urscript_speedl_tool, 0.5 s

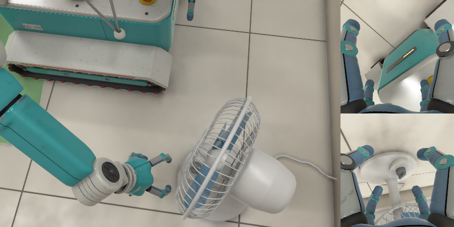R -41 732 100, 44 88 19, 64 -46 61, 85, tips 0 -52 123, 46 0 123, 0 46 123, -46 0 123. L 54 577 516, 0 100 0, -14 0 -99, 126, tips 0 73 123, 73 0 123, 0 -73 123, -73 0 123. Camera 839, -1 94 33, 100 1 0

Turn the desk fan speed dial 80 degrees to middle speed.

speedl(in_tool([-0.020, 0.038, 0.104, -0.42, -0.07, 0.59]), a=5) # right
rq_move(140) # right
set_thumb([0.000, 0.030, 0.000]) # right
set_index([-0.020, 0.000, 0.000]) # right
set_middle([0.000, -0.020, 0.000]) # right
set_ring([0.020, 0.000, 0.000]) # right
speedl(in_tool([0.000, 0.000, 0.000, 0.00, 0.00, 0.00]), a=5) # left
rq_move(0) # left
set_thumb([0.000, 0.000, 0.000]) # left
set_index([0.000, 0.000, 0.000]) # left
set_middle([0.000, 0.000, 0.000]) # left
set_ring([0.000, 0.000, 0.000]) # left
